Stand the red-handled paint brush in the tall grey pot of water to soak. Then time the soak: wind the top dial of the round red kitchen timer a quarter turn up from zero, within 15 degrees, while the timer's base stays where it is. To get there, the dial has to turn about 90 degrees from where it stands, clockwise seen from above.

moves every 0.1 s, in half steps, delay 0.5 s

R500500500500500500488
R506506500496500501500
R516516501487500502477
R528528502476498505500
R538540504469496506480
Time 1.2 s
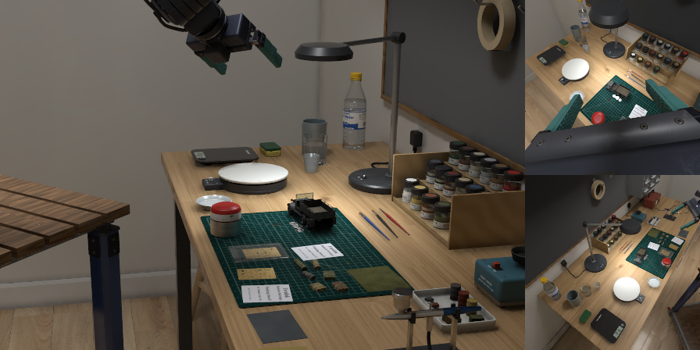C516 R496556629549560563585481451110e379434574

R548550505462494508500
R557558505458494509489
R565562505455494509500
R569566503455492509488
R575572506455488509500
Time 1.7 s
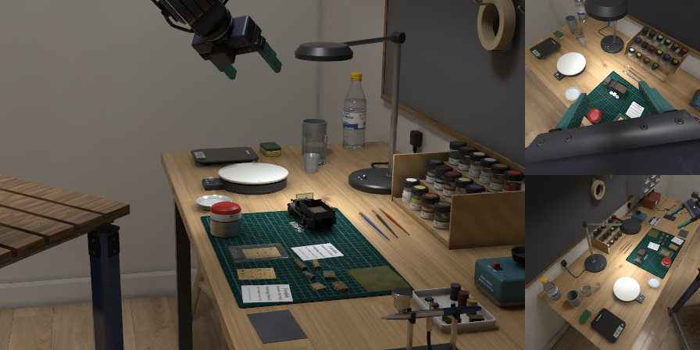C516 R500560630547568556586478455075e383435575

R582576507456486510489
R592582509461484509500
R596584510466482509488
R601586514475480509500
R602584516485478510488
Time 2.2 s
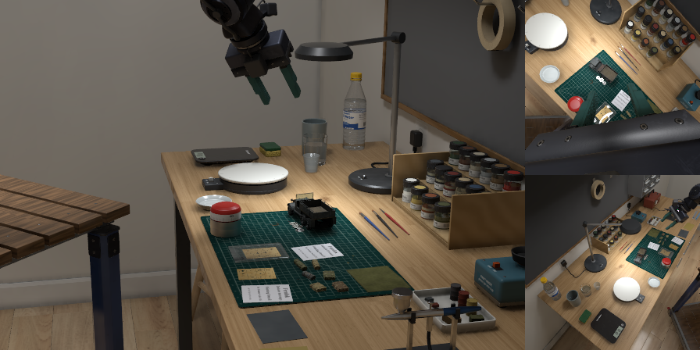C516 R514574631539586534591471469052e400441588

R605582516494476511500e621588525
R605578518503474514500
R604578523512474517500
R602578521516472521500
R599580521520474522500
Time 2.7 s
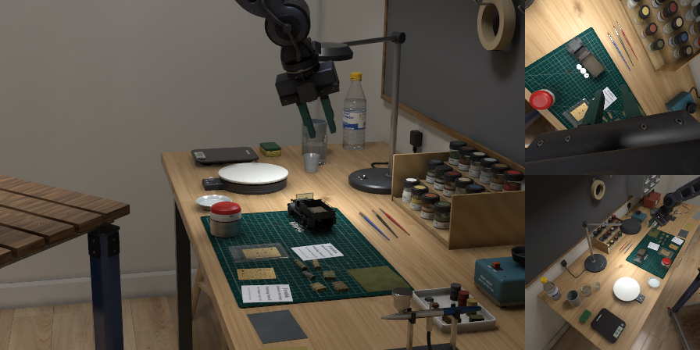C516 R536592634529594517596473489017e423457607

R595584526522474524500
R584588529523478522500
R568590533521480521500
R547586535516486515500
R529578534511490511500
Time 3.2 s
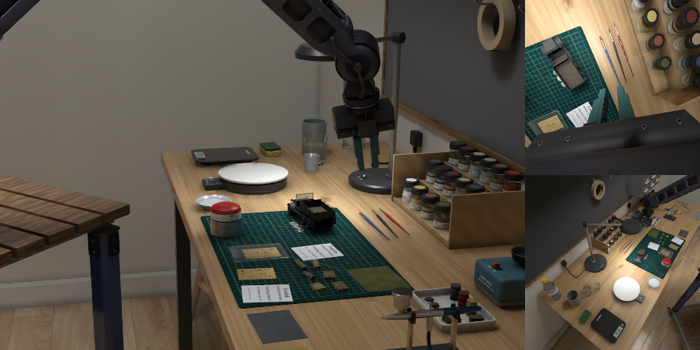C516 R558610639511596527599487508017e452481605

R515562528
R505546521504498501500
R500528514
hold
hold
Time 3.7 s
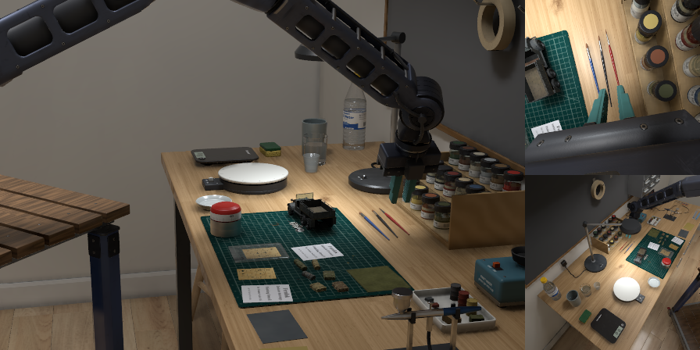C516 R572629646492592540598499521017e473510600

hold
hold
R500502503
R501506504
R502510507
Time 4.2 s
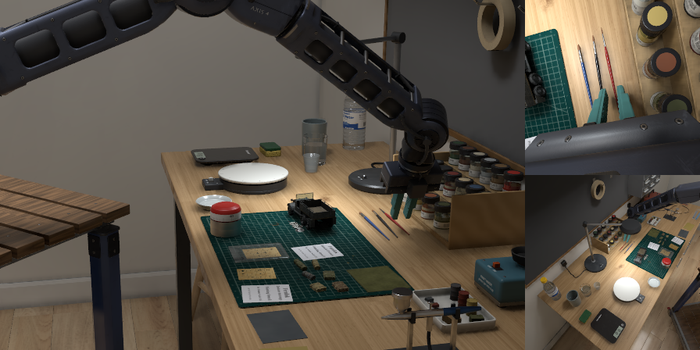C516 R573636649491591541598500521017e475515600

R502510507
R500510508
R499510507
R499512507
R499512507
R500512506
R499512504
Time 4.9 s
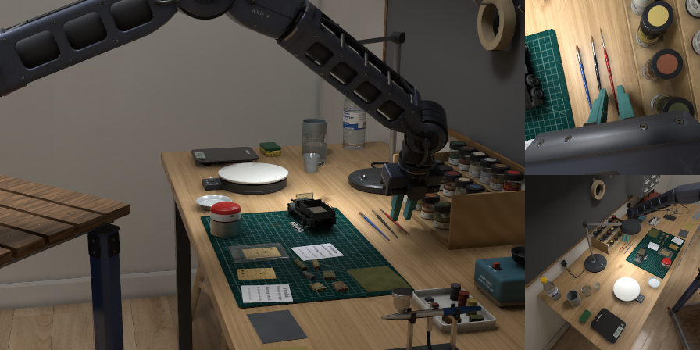C516 R573637650491591541598500521017e475517601

R499512504
R497512506
R499510507
R499512507
R500500500
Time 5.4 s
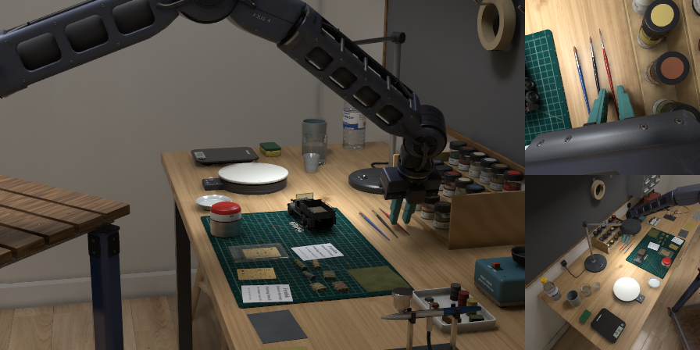C516 R573640651491591541598500521017e476519602

hold
hold
hold
hold
hold
R500500500500500500483
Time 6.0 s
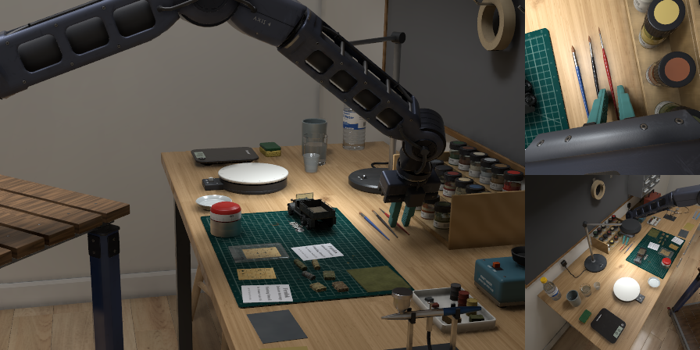C516 R573641652491591541598500521017e476519602

hold
hold
hold
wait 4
R490480499500498500500
R480458497500496497500
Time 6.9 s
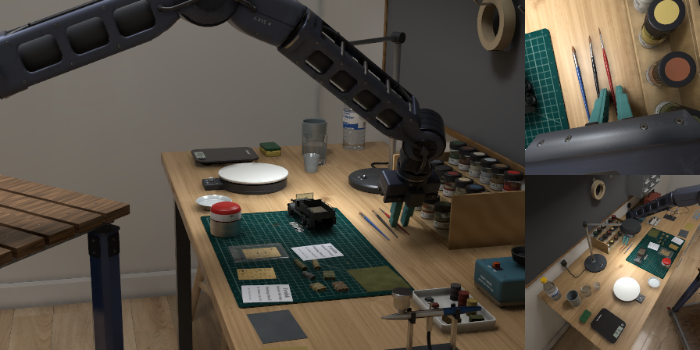C516 R573641652491591541598500521004e476519602

R460432498498494493500
R441426498497490489500
R417422503496484482500
R404426504494480477500
R393432510493476473500
R388438514491474472500
R387444521491470472500
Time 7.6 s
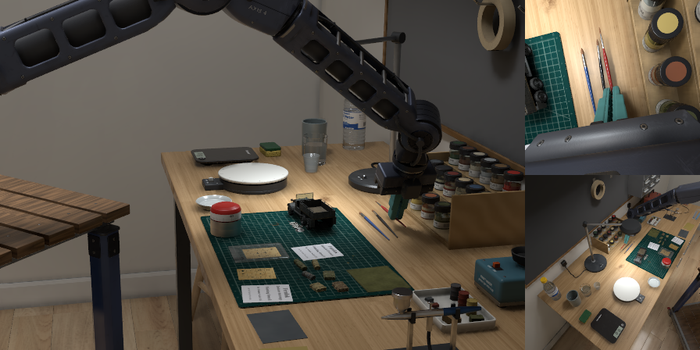C516 R568634651493591541597497524004e471507601

R389450526490468470500
R393456530490468470500
R394458537490468470500
R402460544490468470500
R410462552487468470500
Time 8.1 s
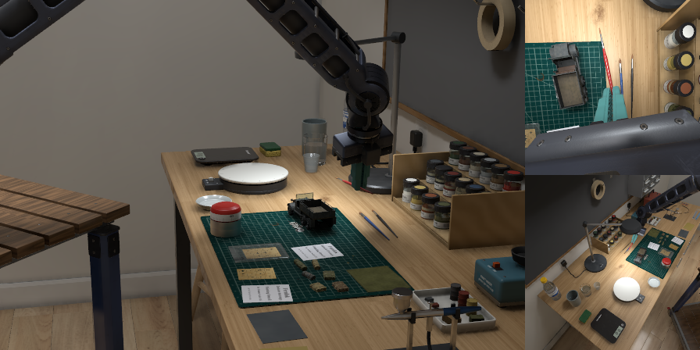C516 R546619653504593536590481540004e452480600

R417464565488466472500
R427464575487466473500
R442464586487464473500
R456464600487464473500
R470464611488466475500
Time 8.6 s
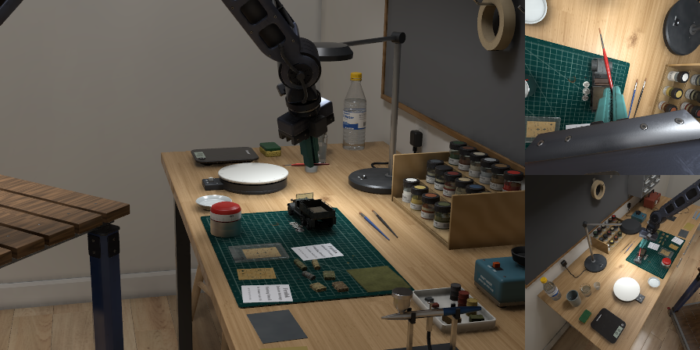C516 R523609661517593532571466562004e434463602

R483466620488466475500
R496468627490468476500
R507470630491468475500
R519472630491472475500
R526472628491472475500
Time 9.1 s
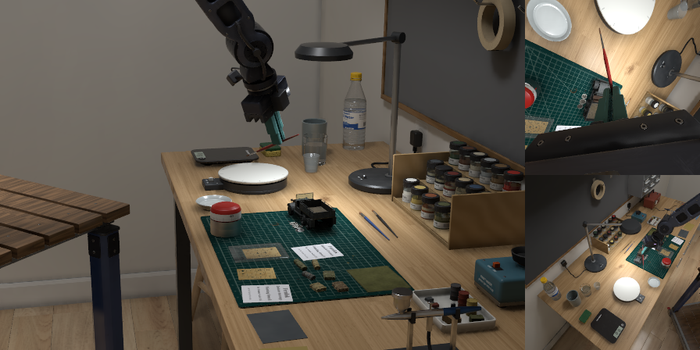C516 R509601679529591529543460581004e419458614

R530474627491474475500
R534474625491476475500
R536474627491478475500
R538474627491478475500
R540476625491480475500
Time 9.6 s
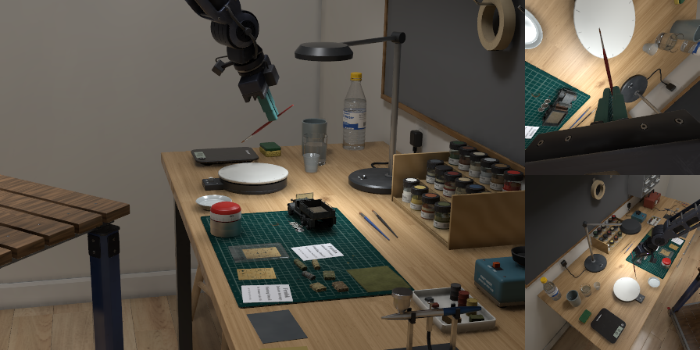C516 R510594706538587530515462591004e412462632

R544476624490480473500
R541478618491482475500
R541480610490482476500
R535484593493486479500
R529488579494488483500
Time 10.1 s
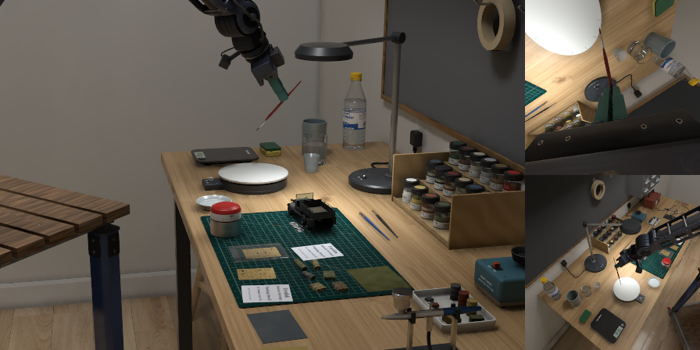C516 R517589734548581532492468594004e409473650

R522492558496492487500
R515494542496494490500
R509496523
R504498510
hold
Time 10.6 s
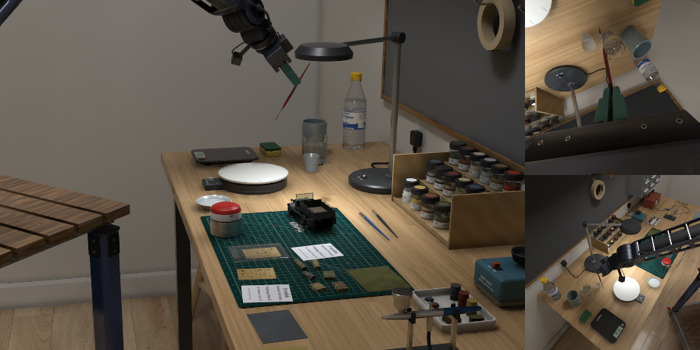C516 R526585759558574533474478594004e408488664

hold
hold
hold
hold
hold
